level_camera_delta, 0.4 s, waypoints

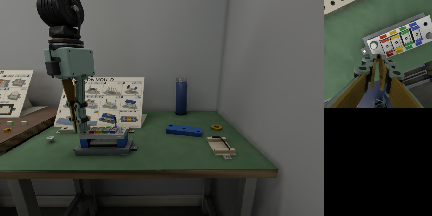R -275 202 495, 0 100 0, 86 0 -51, 7. Base. Camera 1089, 0 28 96, 100 1 0

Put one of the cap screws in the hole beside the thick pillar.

R500505499500500500498 B500500500
